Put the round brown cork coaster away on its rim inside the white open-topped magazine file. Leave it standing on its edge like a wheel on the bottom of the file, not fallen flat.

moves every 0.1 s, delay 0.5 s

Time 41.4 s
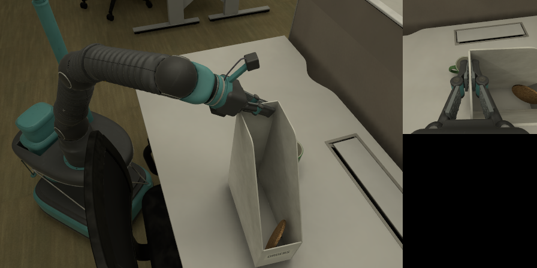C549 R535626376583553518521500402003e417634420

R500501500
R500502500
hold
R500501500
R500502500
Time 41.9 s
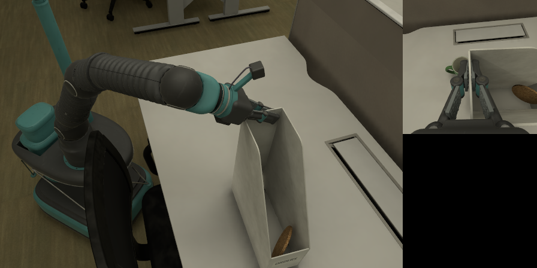C549 R536627373582553520524500403003e420637416

hold
hold
hold
R499501500501500500510
R499501500501500500508
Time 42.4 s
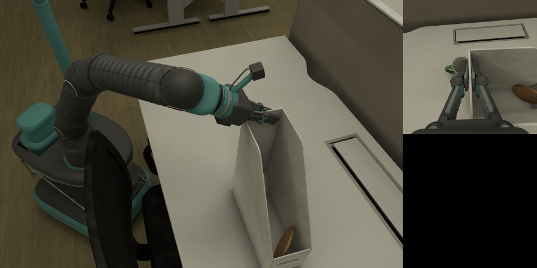C549 R536628373582553520524499403003e419636417

R500501500
hold
hold
hold
R498496499500500500512
R494489498
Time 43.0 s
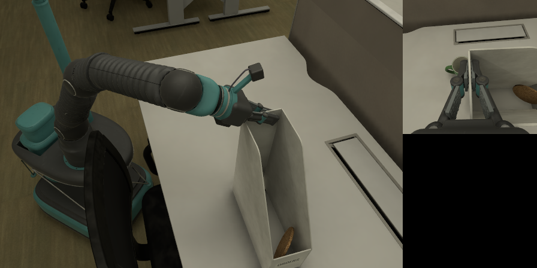C549 R536629373582553520524500403014e419636417

R489483497
R486479497
R480475495500500500540
R472471493500500500540
R468474493500500500540
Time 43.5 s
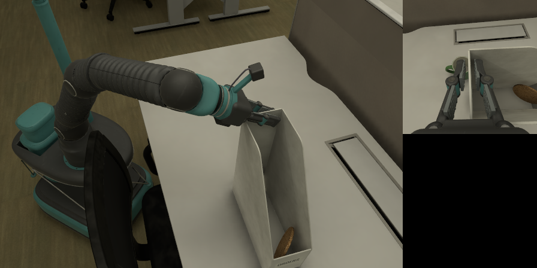C549 R535627373582553520524500403014e419636416

R472486493500500500538
R481496496
R491500498
hold
hold
